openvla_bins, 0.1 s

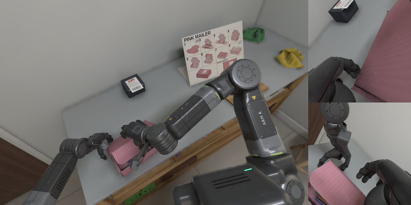R -84 155 672, -8 51 85, -78 -56 26, 63, tips 15 8 124, 24 86 125, 6 86 125, -10 40 66, -21 39 59. L -223 223 799, 20 70 69, -7 71 -70, 73, tips 15 -3 124, 24 -91 125, 6 -91 125, -9 -40 66, -22 -39 60. Base. Camera 1561, -8 -62 -78

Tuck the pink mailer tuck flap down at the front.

130 133 132 133 122 132 166 128 128 128 128 128 128 128 128 128 128 128 128 128 128 128 128 128 128 128 128 128 193 128 128 128 128 128 128 128 128 128 128 128 128 128 128 128 128 128 128
